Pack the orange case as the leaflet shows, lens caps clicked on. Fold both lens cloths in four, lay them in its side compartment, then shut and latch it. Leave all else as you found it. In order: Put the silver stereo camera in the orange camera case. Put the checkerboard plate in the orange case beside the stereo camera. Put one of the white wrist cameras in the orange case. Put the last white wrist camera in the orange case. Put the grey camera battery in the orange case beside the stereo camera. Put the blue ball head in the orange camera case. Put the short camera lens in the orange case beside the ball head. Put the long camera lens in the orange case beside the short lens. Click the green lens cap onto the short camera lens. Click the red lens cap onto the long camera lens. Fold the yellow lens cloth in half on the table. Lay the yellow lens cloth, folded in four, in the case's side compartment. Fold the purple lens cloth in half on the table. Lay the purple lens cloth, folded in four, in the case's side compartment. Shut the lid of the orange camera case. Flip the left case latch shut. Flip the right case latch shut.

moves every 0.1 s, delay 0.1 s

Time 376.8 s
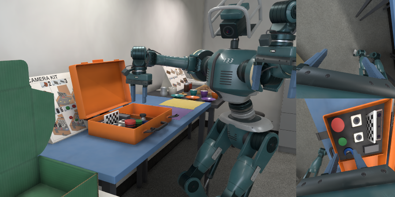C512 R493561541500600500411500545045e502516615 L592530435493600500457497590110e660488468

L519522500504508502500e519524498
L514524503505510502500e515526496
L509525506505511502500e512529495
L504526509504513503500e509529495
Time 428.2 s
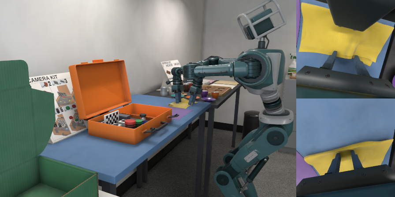C512 R557598698510599494550501587032e620529729 L577597691479597512550500587054e561534615

L501502504501500500506
L502502505501500500500
L502502505500500500512
L502502504
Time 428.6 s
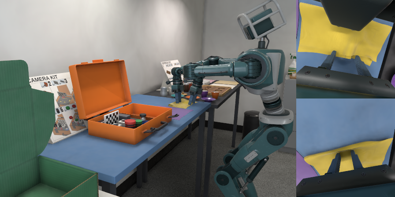C512 R557598698509599494550501587032e620529729 L577597692479597512550500587060e562534616

L501502503500500500508
L502502504
L501502503501500500507
hold
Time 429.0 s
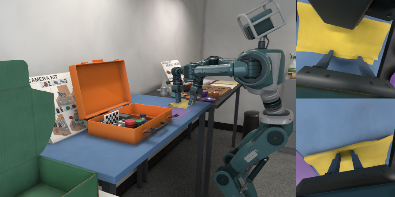C512 R557598698509599494550501587032e620529729 L578597694478597511550501587074e562534618

L500501500
L500499500
L500498500
L500498500
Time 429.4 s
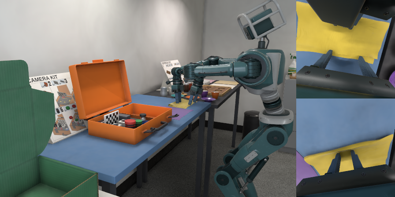C512 R557598698510599494550501587032e620529729 L578597694478597512550500587081e562534618

hold
hold
R500497500 L499498499
R500493500500500500508 L499497498500500500495
R499490501 L498496496
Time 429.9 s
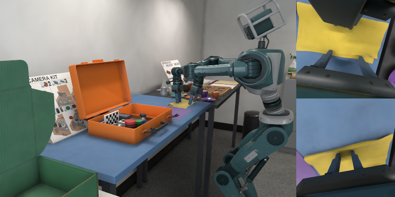C512 R557597698510599494550501587032e620529729 L578596694478597513550500587081e562534618

R497489502 L496496494500500500495
R494492503 L494498492
R493497504 L494500491500500500495
R494501504 L495501492
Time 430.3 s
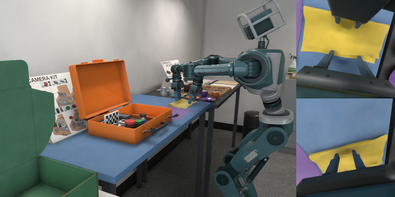C512 R555593698509599494550501587040e619527728 L576595691478597512550500587071e561533615

R496505502 L496501494499500500495
R498507501 L498502497
R499507501 L499503500500500500495
R500507501 L500504501
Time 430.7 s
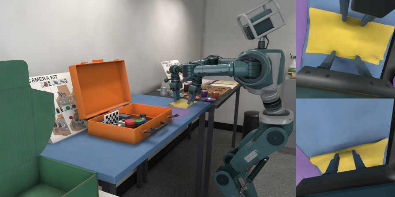C512 R553595700510599493550501587040e618528726 L575595689478597512550501587061e560533612

R500506500 L500504500500500500495
R500507501 L500504500
R500507501501500499500 L499504500500500500495
R500507502 L499503500
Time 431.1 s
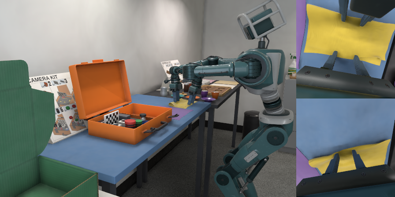C512 R553596699509599493550501587040e618530726 L575597689478597512550500587051e560534612

R500503500 L500503500500500500495
hold
L500503500500500499497
hold
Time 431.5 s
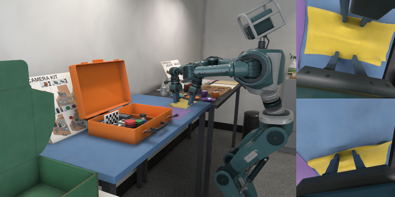C512 R553598700510599494550500587040e618530725 L575597689478597512550500587042e560534612

hold
L500503500499500500500
R500503500500500500495 L500503500499500501495
hold
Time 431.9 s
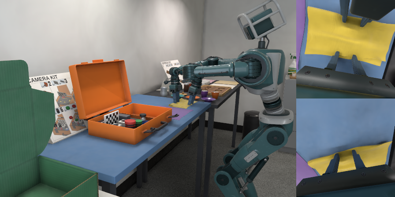C512 R553598700510599494550500587040e618530725 L575597689478597512550501587040e560534612

R500503501500500500495 L499503499499500500495
hold
R500503500500500500495 L499503500500500500495
hold
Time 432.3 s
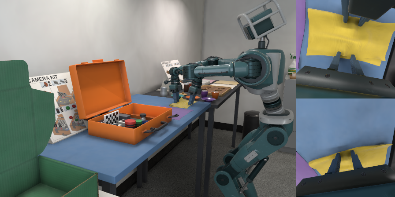C512 R553598700509599494550500587031e618530726 L575597689478597511550501587031e560534613

R501503501500500499495 L500503499500500500495
hold
R500503500500500500495 L500503500499500499495
hold
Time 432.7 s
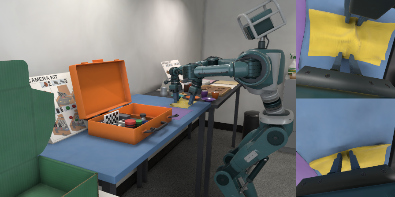C512 R553598700510599494550500587023e618530726 L575597689477597512550501586023e560534612

R501503501500500499495 L500503501500500500495
hold
R501503500500500500495 L500503500500500500495
hold
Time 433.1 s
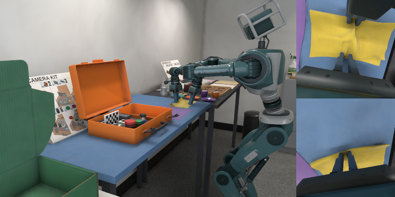C512 R553598699510599494550500587014e618530726 L574597689478597511550501586015e560534613

R501503502500500499497 L500503500500500499497
hold
L501503500500500499497
hold
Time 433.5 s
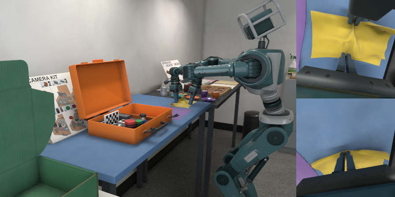C512 R553598699510599494549501587008e618530726 L574597689478597511550501586006e560534612

R500503501500500500497 L501503501
R500503501500500500505
R500503502500501500505
L501503501500500500505
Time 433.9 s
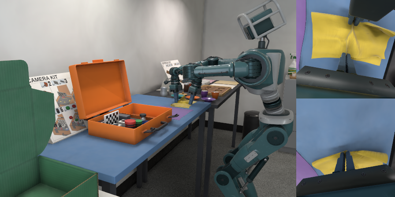C512 R553598699509599494549501587006e618530726 L574597689478597511550501587003e560534612

hold
hold
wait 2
R500498502501500499500 L501499501
R500492501 L501493501
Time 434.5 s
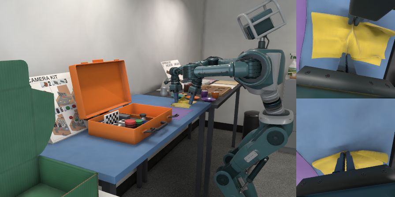C512 R553598699509599493550501587006e618530726 L574597689477597511550502587003e560534613

R500483501500500500505 L501484500500499499500
R500477500500500500505 L501477499501499499500e498485498
R500474499 L500474499501500499500
R500473499 L500473500500500498500
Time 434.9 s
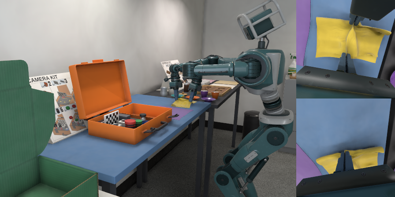C512 R553592700510599494550500587002e618527726 L575591689478597512549500587003e560531612

R501472499 L500473500499500498500
R502473499 L501474499499500498500
R503473498 L502473499499500498500
R503473497 L502473499
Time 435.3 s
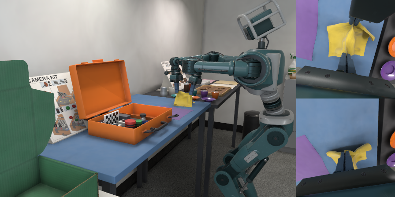C512 R554579699510599494550500587002e619521727 L575579688481598512550499587003e560525611

R503473498 L503473498499500499500
R504474498 L503473498499500498500
R504474497 L504474498498500498500
R504474497 L504474498498500498500
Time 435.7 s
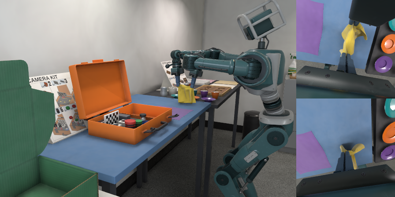C512 R555567698510599494549500587002e620515727 L576566688483598510550499587003e560519611

R505474496 L505474497499500498500e502484500
R506474496 L505475497499500498500
R506477497 L505478497
R505482498 L505482498499500499500
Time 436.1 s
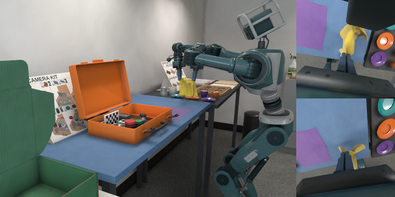C512 R557555697510599495549500587002e621508727 L578555686486599508550500587003e561513612

R503487498 L503487498
R502492498 L502491498500500499500
R501496499 L501496499
hold
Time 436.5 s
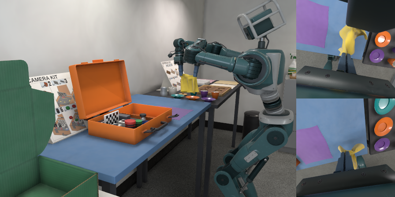C512 R559549696511599495549500587002e622505727 L580548685488599507550500587003e562510612

hold
hold
L500500500
hold
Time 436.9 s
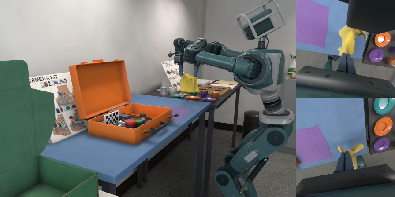C512 R559549696511599495549499587002e622505727 L580548685488599507550500587003e562510612

hold
hold
hold
hold
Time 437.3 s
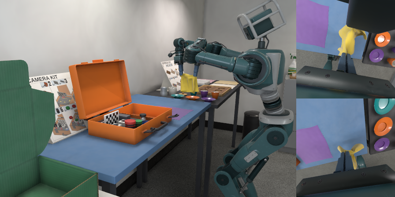C512 R559549696511599495549499587002e622505727 L580548685488599507550500587003e562510612

hold
hold
hold
hold
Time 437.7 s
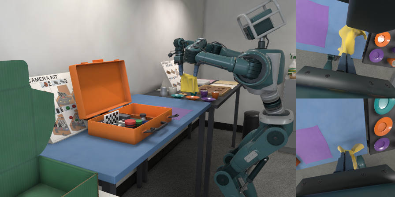C512 R559549696511599495549499587002e622505727 L580548685488599507550500587003e562510612

hold
hold
hold
hold
